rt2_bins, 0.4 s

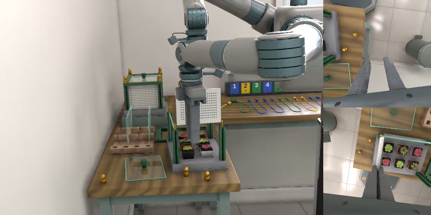R 414 193 283, 0 0 -100, 20 -98 0, 3. L 422 388 194, 0 -1 -100, -38 93 -1, 33. Base. Camera 334 1522 586, 15 -96 -25, -99 -14 -5

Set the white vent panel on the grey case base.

0 128 128 101 128 127 128 255 128 128 128 128 128 128 190 128 128 128
